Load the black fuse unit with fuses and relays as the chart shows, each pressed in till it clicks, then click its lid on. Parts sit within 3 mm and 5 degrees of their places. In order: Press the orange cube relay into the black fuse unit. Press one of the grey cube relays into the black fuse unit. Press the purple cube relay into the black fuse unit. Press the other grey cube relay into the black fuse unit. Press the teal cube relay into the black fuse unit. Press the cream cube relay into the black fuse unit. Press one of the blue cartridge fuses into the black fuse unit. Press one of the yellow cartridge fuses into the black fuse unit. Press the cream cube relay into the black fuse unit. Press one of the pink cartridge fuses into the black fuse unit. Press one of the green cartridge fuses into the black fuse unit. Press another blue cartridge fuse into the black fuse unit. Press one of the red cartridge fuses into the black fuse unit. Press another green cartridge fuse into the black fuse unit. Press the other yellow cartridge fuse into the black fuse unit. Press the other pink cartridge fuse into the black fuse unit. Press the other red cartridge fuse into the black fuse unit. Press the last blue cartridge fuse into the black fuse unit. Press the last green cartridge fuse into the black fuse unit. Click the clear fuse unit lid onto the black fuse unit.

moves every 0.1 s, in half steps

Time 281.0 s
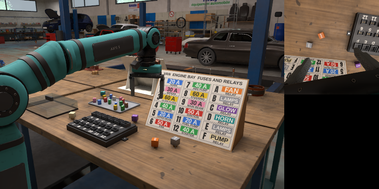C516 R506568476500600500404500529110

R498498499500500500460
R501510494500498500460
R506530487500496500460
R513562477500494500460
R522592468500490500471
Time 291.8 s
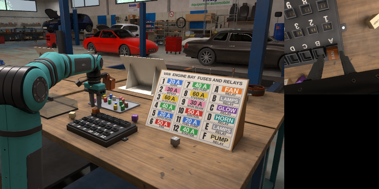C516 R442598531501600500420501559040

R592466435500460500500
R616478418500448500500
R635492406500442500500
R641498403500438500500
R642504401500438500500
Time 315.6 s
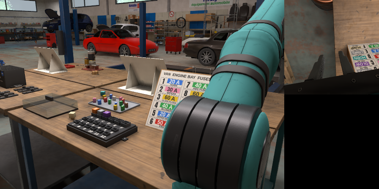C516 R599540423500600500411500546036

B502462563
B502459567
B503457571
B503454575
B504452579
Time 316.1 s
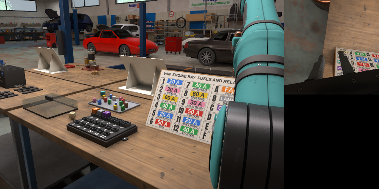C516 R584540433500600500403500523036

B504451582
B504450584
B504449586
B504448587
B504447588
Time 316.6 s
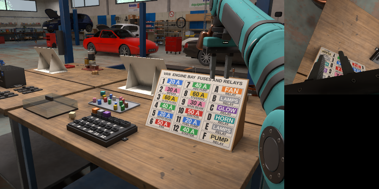C516 R563540439500600500400500492036

B504447588
B504448587
B504449585
B504449584
B504450582
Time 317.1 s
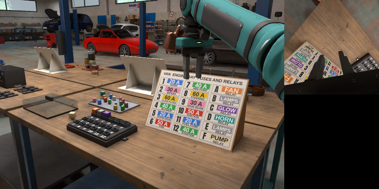C516 R541540439500600500408500461036

B503452579
B503455576
B503457572
B503459568
B502462563
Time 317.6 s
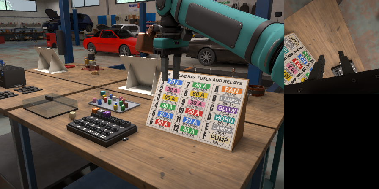C516 R523540433500600500422500438036

B502465558
B501468553
B501472547
B501476541
B501479534
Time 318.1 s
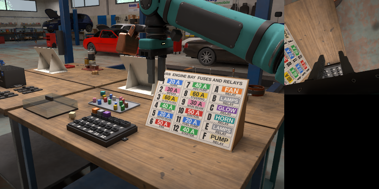C516 R512540426500600500435500424036

B500483527
B500487521
B500492514
B500496507
B500497502
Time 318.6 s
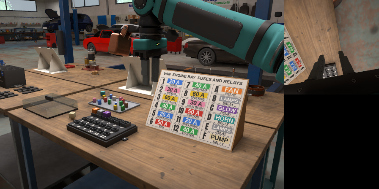C516 R508540423500600500440500420036

B500491500
B501483499
B501474499
B501467500
B500459500
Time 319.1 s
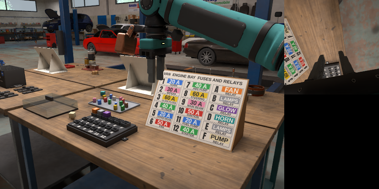C516 R514540431500600500440500420036

B500452500
B501446500
B501441500
B501436500
B501432500
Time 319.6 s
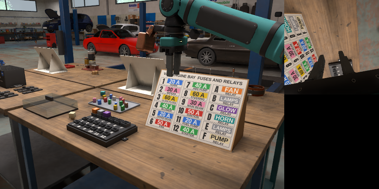C516 R531540455500600500440500420036

B502430500
B502428500
B501426500
B501426500
B501428499
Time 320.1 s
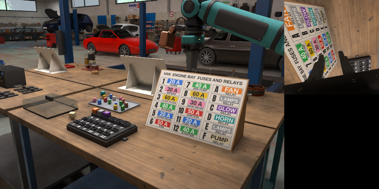C516 R553540486500600500440500420036

B501430499
B501433500
B501436500
B501441500
B501447500
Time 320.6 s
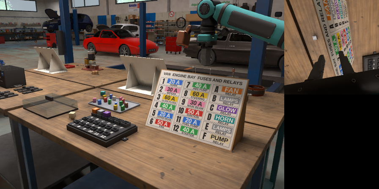C516 R574540514500600500440500420036

B501453500
B501460500
B501467500
B500475500
B500484500
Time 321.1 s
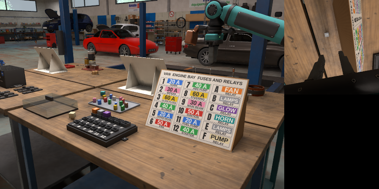C516 R586540530500600500440500420036

B500492500
hold
hold
R505526498500500500504
R510558498
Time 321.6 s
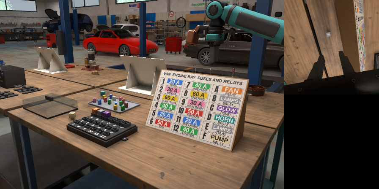C516 R587541532500600500440500420040

R515604496500502500500
R520638496
R522662495500504500500
R523674498
R526676497
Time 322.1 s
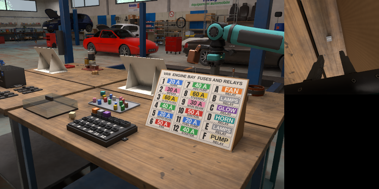C516 R590567531500600500439500421040

R524676496502502501500
R524668496502504501500
R521654497
R517622497
R512586497
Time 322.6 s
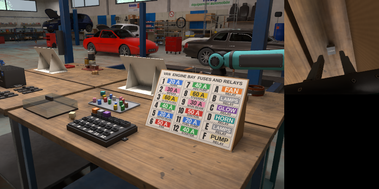C516 R594600531500600500437500422040

R508548497
R504522497
hold
hold
hold
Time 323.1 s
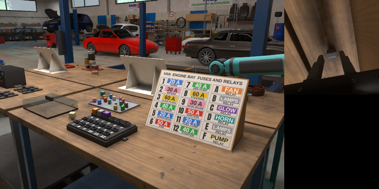C516 R595606531500600500437500422040

R492514507500506500500
R487528514500512500500
R485540513
R492542507
R497530501
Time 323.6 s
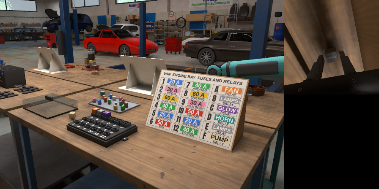C516 R593612533500600500433500426040

hold
hold
R501500498500500500460
hold
hold
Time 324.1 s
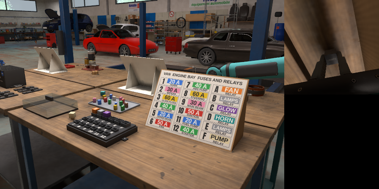C516 R592614533500600500433500426027

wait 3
R503470499
R503438499
R503394499
R501360498
R501338498
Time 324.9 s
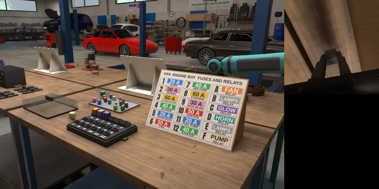C516 R593601533500600500433500426027

R501328498
R501324498
R501322498
R501322498
R502324496
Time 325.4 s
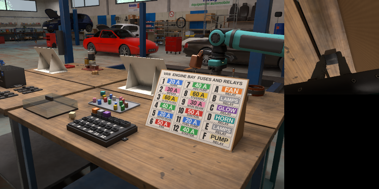C516 R592567533500600500433500426027

R502336496
R504354497
R503388499
R503420499
R501452498
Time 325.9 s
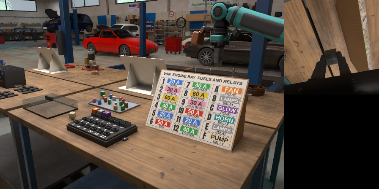C516 R593540533500600500433500426027

hold
hold
hold
hold
hold
B500501500
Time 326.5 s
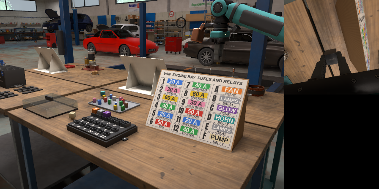C516 R592538533500600500433500426027

B499507500
B499515500
B498524499
B498532499
B497540499
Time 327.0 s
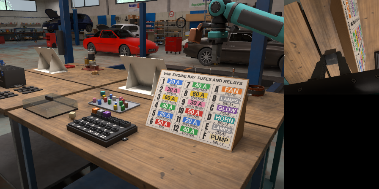C516 R587538524500600500433500426027

B496547499
B495553499
B495559499
B495564499
B495567498
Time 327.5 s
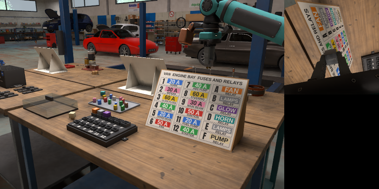C516 R571538499500600500433500426027

B495570498
B495572499
B494573499
B494573498
B494572498
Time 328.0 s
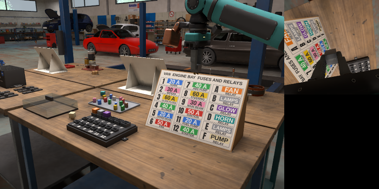C516 R551538467500600500432500427027

B495570499
B495567499
B495563499
B495558499
B496553499
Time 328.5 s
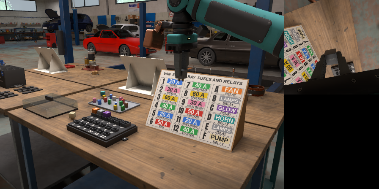C516 R533538439500600500432500427027

B497546499
B497539499
B497531499
B498523499
B499515500
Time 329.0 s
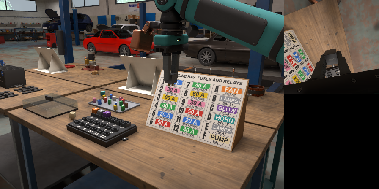C516 R524538425500600500432500427027

B500507500
B500504497
B500505491
B500509484
B500514477
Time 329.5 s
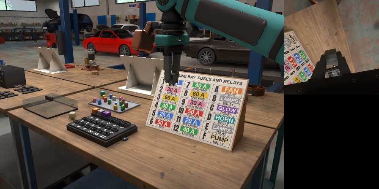C516 R525538426500600500429500429027

B500519471
B501523464
B501526457
B502530451
B502534446
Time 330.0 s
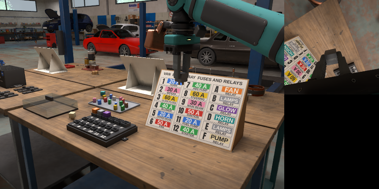C516 R534538431500600500419500441027

B502538441
B502541435
B502543430
B503546427
B503548423
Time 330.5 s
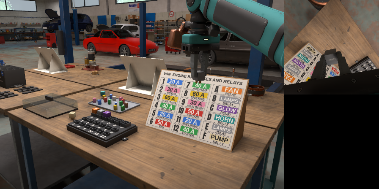C516 R549538435500600500407500462027

B504550420
B504552417
B504553415
B504554414
B504555413
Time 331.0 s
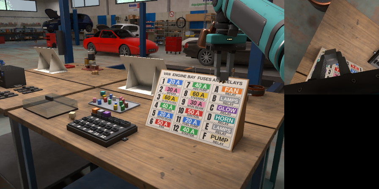C516 R567538435500600500401500489027

B505555412
B505555412
B504554413
B504553415
B504552417
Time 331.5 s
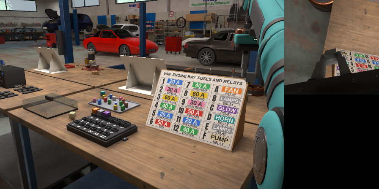C516 R588538428500600500403500524027

B504551419
B503549422
B503546425
B503544429
B503542434
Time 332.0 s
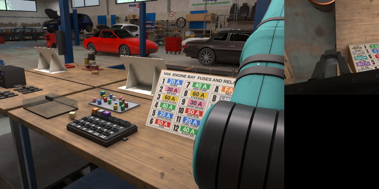C516 R603538418500600500413500550027

B502539439
B502535444
B501531450
R499498497 B501527456
B501524462
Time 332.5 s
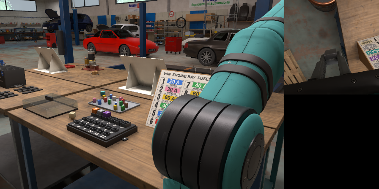C516 R611538409500600500424500565027

B501520468
B500516475
B500511482
B500507489
hold
